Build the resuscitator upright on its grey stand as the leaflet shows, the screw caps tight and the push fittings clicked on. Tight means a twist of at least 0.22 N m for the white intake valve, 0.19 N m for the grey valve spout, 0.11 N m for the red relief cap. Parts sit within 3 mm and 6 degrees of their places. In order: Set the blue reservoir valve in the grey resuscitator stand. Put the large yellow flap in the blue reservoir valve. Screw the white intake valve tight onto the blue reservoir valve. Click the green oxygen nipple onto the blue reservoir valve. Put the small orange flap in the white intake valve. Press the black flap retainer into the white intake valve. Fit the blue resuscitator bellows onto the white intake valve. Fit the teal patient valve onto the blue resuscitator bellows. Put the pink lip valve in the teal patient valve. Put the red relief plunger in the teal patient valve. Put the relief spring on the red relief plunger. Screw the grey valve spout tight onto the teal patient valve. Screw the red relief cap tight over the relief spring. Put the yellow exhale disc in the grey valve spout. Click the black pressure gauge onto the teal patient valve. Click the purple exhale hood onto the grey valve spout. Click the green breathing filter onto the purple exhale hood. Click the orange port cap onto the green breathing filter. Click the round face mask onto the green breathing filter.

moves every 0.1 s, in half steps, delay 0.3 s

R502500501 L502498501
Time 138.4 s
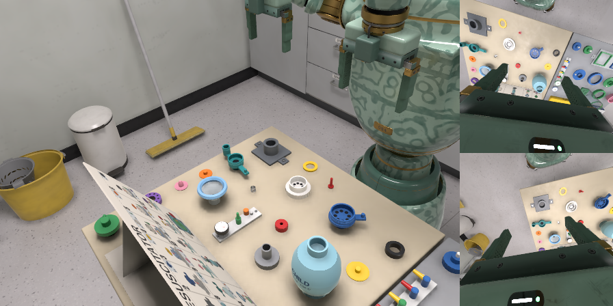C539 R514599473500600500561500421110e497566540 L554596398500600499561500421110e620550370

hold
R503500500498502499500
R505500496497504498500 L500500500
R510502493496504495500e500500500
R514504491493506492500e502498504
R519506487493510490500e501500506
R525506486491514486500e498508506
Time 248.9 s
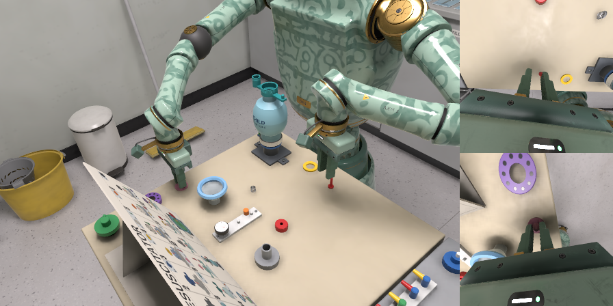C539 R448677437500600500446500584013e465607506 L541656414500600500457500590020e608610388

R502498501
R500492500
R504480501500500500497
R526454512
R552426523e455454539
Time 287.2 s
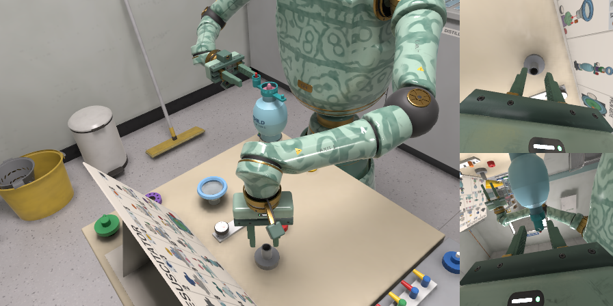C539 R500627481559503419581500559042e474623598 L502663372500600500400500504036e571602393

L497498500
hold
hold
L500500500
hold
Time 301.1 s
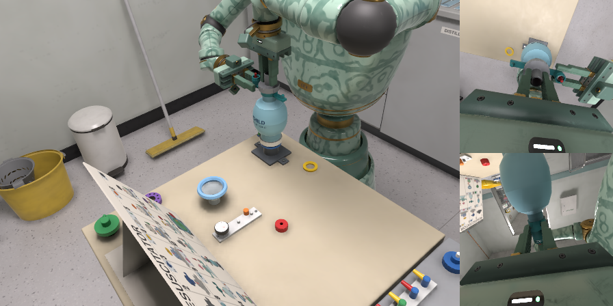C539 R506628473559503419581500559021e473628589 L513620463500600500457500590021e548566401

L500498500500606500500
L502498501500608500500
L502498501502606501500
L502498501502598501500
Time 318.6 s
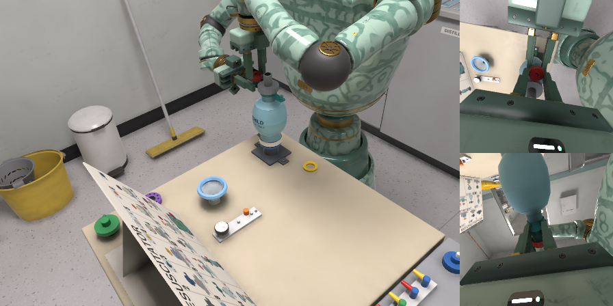C539 R506628473559503419581500559021e473628589 L505620474500600500586500550029e535585412

L501506498500502500509
hold
hold
L502498501499492502500
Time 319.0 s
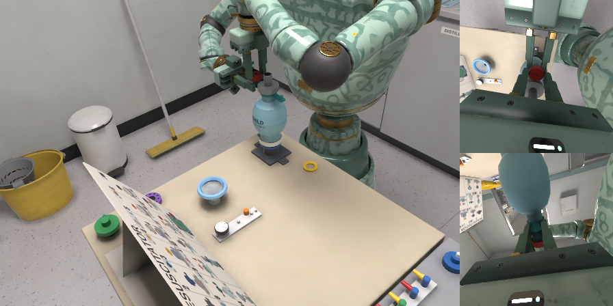C539 R506628473559504419581499559021e472628589 L505621474501600500587500550039e536586412

L500498500499456502500
L500500500500418500500
L500498500500398500500
L500498500500396500500
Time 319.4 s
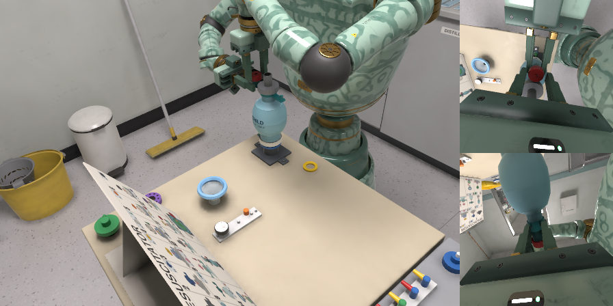C539 R506628473559504419581499559021e472628589 L505621474500600499579501561038e536584412

L500498500500394500500
L502498501500396500500e504458498
L499498502500394500500
L502498501500396500500
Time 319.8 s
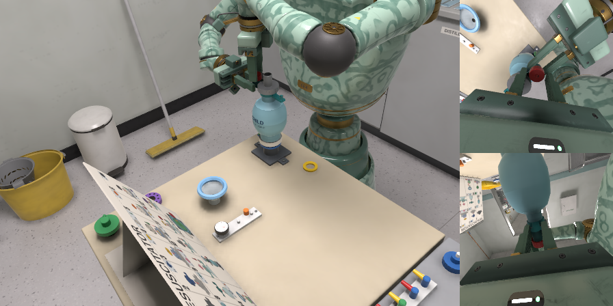C539 R506628473559504419581499559021e472628589 L505621474500600499515500599038e537574410

L502498501500396500500
L500498500500396500500
L500500500500396500500e505458506
L500500500500396500500
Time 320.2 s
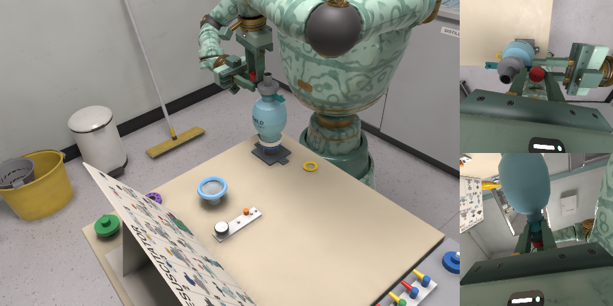C539 R506628473559504419581499559021e473628589 L505621474500600500433500574038e538564410

L502498501500394500500
L502498501500396500500
L500498500500398500500
L500498500500396500500
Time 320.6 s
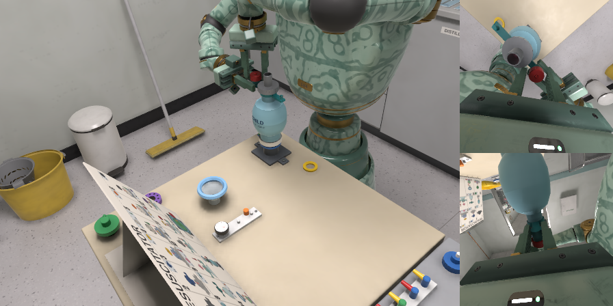C539 R506628473559504419581499559021e473627589 L505621474500600500401500515038e539554412

L500498500500396500500
L502498501500396500500
L502498501500394500500
L500498500500396500500
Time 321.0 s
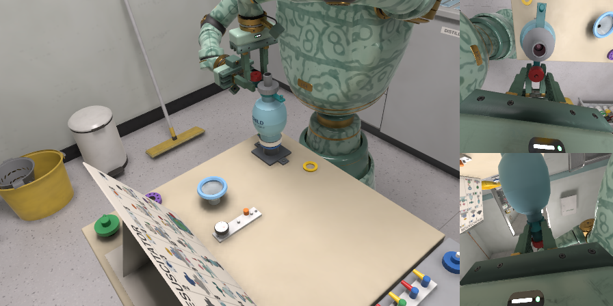C539 R506628473559504419581499559021e473627589 L505621474500600500425500434038e541543415

L500500500500396500500
L500500500500402500500
L500498500500440500500
hold
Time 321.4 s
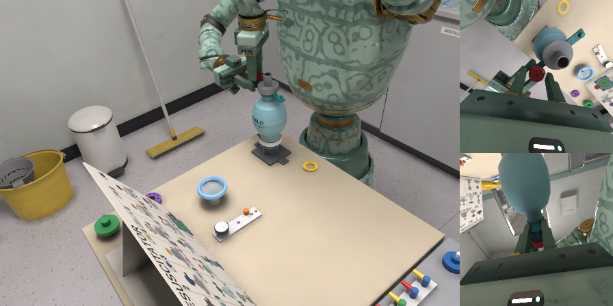C539 R506628473559504419581499559021e473627589 L505620474500600499484499401038e542533422

hold
L502500501500500500494
hold
hold
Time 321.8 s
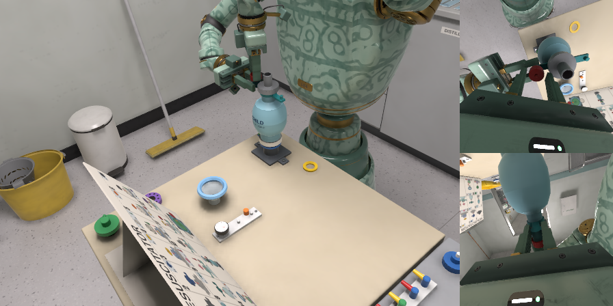C539 R506628473559504419581499559021e473627589 L505620474500600499510499401038e543530424

L501500498500500500494
hold
hold
L500500500500508500500
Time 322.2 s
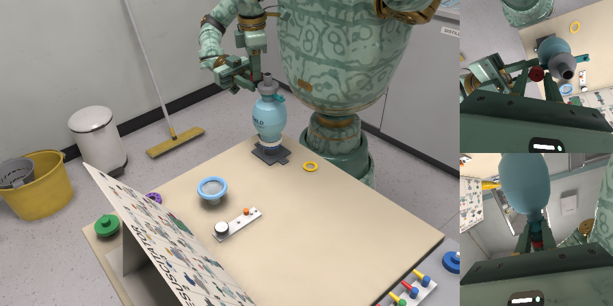C539 R506628473559504419581499559021e473627589 L505620474500600499511499401030e543530424

L502500501500544500494
L502500501500582500500
L500500500500602500500
L500498500501604498500
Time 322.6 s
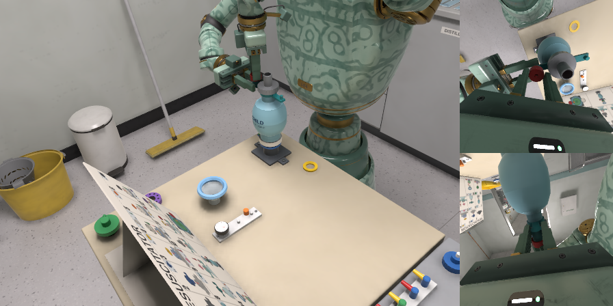C539 R506628473559503419581499559021e473627589 L505620474500600499497499400030e543531423

L502498501500604500500
L502500501500604500500
L502500501500604500500
L500500500500604500500
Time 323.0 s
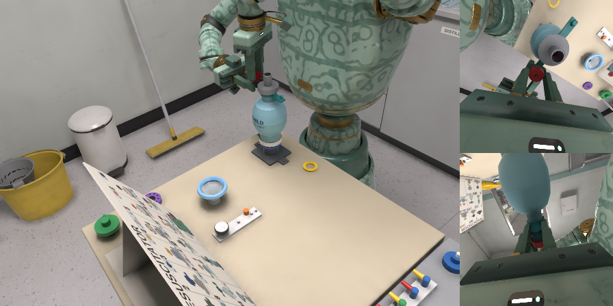C539 R506628473559504419581499559021e473627589 L505620474500600500429500430030e541542416

L502498501500604500500
L502498501500606500500
L502498501500606500500
L502500501500604500500
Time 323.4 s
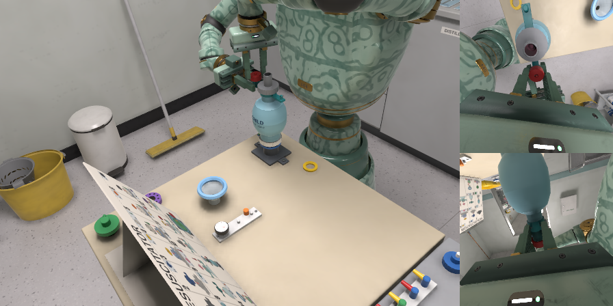C539 R506628473559503419581499559021e473627589 L505621474500600499400500500030e539552412

L502500501500604500500e493552492
L500498500500604500500
L500498500501606498500
L502498501500606500500
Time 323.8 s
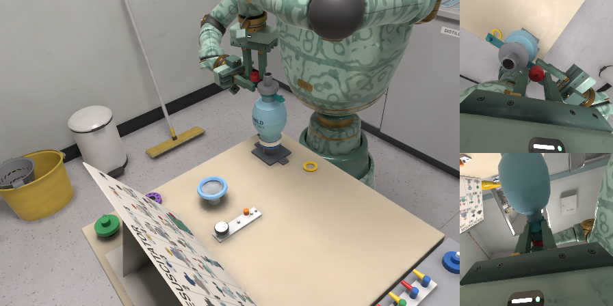C539 R506628473559503419581499559021e473627589 L505621474500600499436500577030e538562410

L502498501500604500500
L502498501500606500500e494550505
L500498500500606500500
L500498500500604500500
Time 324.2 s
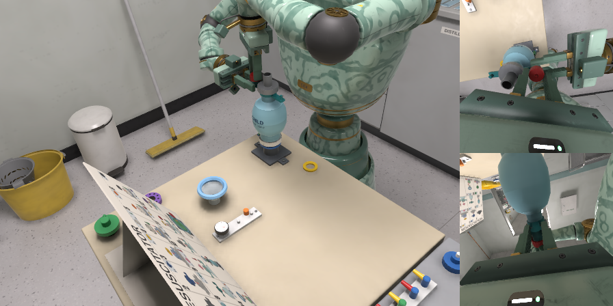C539 R506628473559503419581499559021e473628589 L505621474500600500509500600030e537572410

L502498501500606500500
L502498501500598500500
L502498501500560500500
L502498501502522501500
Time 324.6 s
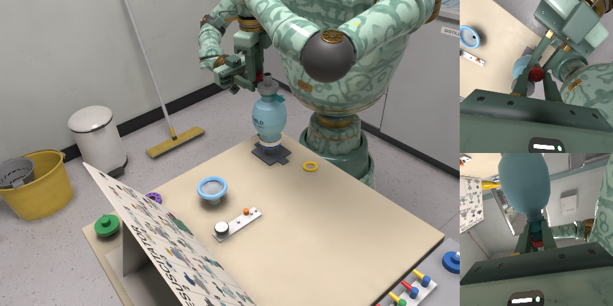C539 R506628473559503419581499559021e473628589 L505621474500600500576500564030e536582411

Le500510503
L502498501500500500500
hold
L500498503500500500510
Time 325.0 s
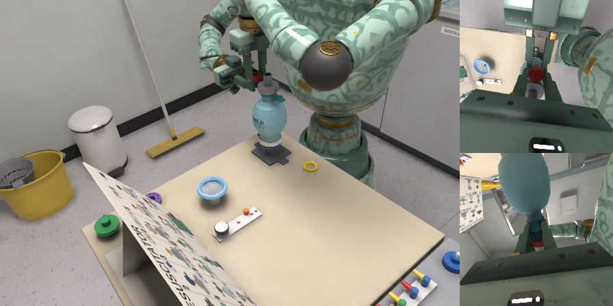C539 R506628473559503419581500559021e473628589 L505621474500600500587500550030e536586412

L502498501500500500508
hold
hold
L500500500500492500500
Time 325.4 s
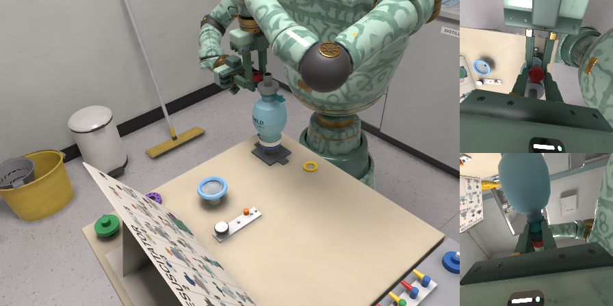C539 R506628473559503419581499559021e473628589 L505621474500600500587500550038e536586412

L500500500500456500500
L500500500500418500500
L500498500500398500500e504458488
L500498500500396500500
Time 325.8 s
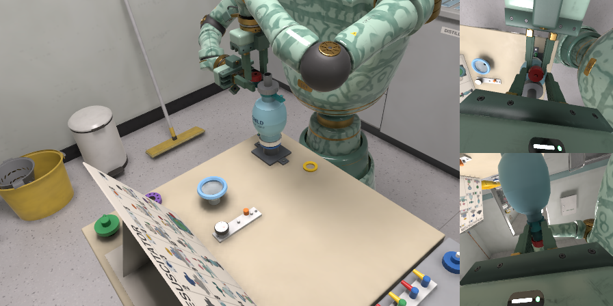C539 R506628473559503419581499559021e473628589 L505621474500600500580500561038e536584412

L500498500500394500500
L500498500500394500500
L502498501500396500500e506460495
L502500501500396500500
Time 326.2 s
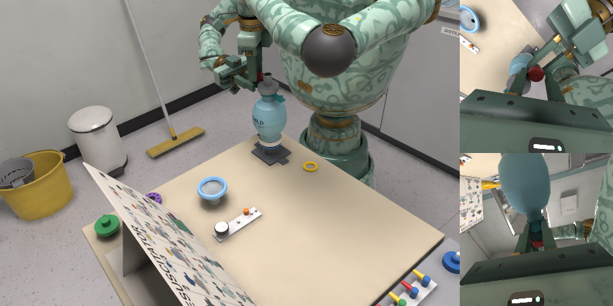C539 R506628473559503419581499559021e473628589 L505621474500600500515500599038e536574410

L500500500500396500500
L500498500500396500500
L500498500500396500500
L502498501500394500500
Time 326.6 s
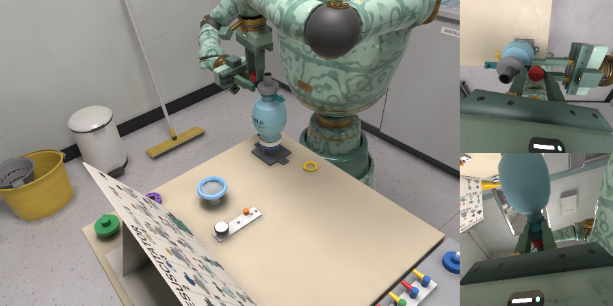C539 R506628473559503419581499559021e473628589 L505621474500600500441500581038e538564410

L500498500500396500500e506458509
L501500498500396500500
L500500500500394500500
L502498501500396500500
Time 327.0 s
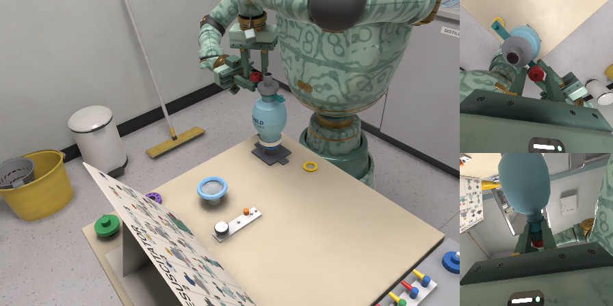C539 R506628473559503419581499559021e473628589 L505621474500600500400500506038e539554412

L502498501500396500500
L502500501500396500500
L500500500502396501500
L500498500502396501500
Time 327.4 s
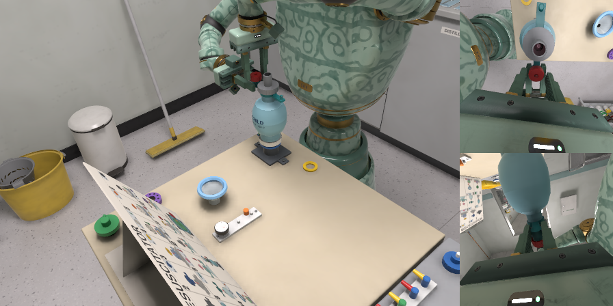C539 R506628473559503419581499559021e473628589 L505621474500600499419499442038e540544415

L501498498501394498500
L500498500501402498500
L500498500500438500500
hold
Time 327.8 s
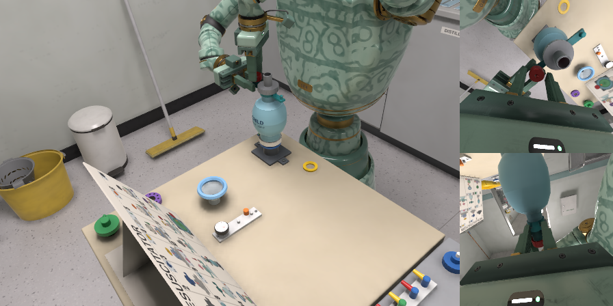C539 R506628473559503419581499559021e473628589 L505621474500600500483500401038e542534421

hold
L500500500500500500494
hold
L502500501500500500494
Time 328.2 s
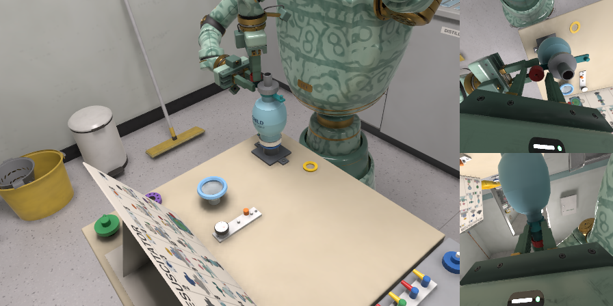C539 R506628473559503419581499559021e473628589 L505621474500600500511500401038e543530424

hold
L502500501500508500500
L502500501500546500500
L502500501500588500494
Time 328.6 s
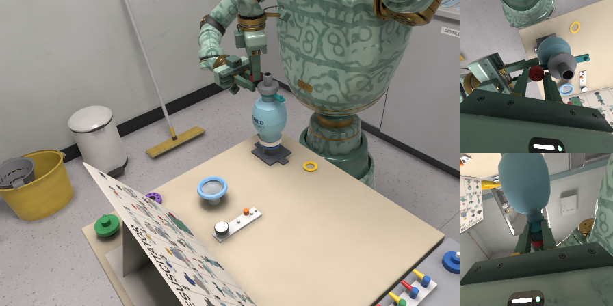C539 R506628473559503419581500559021e473628589 L505621474500600499510499401030e543530424

L501500498500608500500
L501500498500610500500
L502500501500610500500
L502500501500610500500
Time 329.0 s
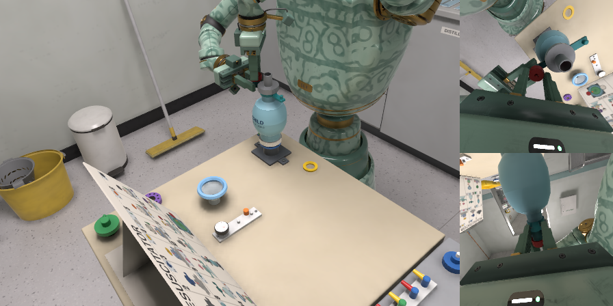C539 R506628473559503419581500559021e473628589 L505621474500600500459500409030e542538419

L500500500500610500500
L501500498500610500500
L500500500500610500500
L502500501499610502500
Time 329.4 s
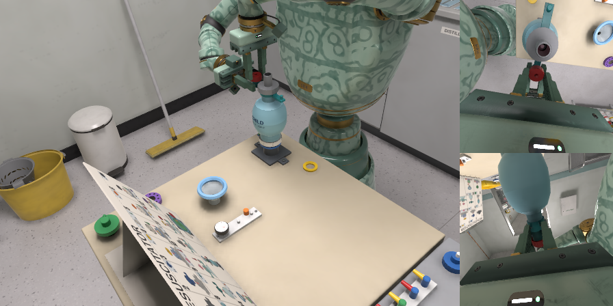C539 R506628473559503419581499559021e473628589 L505621474500600500405500468030e540549413

L502500501499610502500
L500498500500610500500
L500498500500610500500
L500498500500610500500
